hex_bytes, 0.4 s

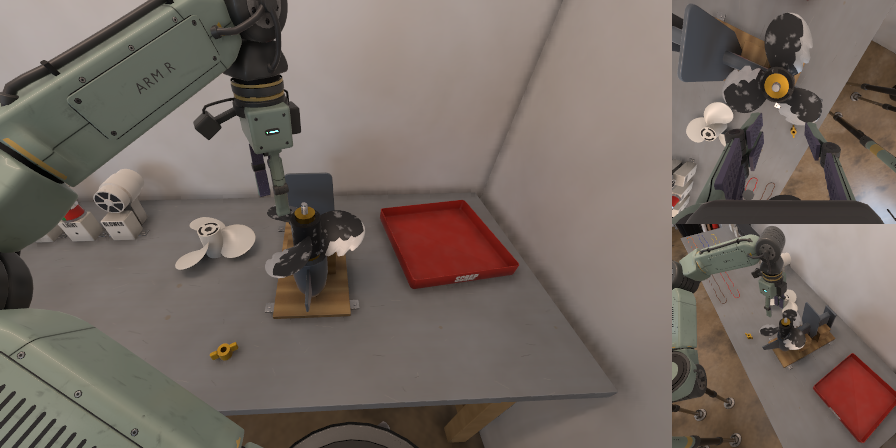R -97 265 374, 0 100 -1, 43 -1 -90, 54. Base. Head 9 41. Camera 596, 0 66 75, 100 0 0

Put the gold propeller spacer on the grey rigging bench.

A0177A9718008008008DC800800800800800
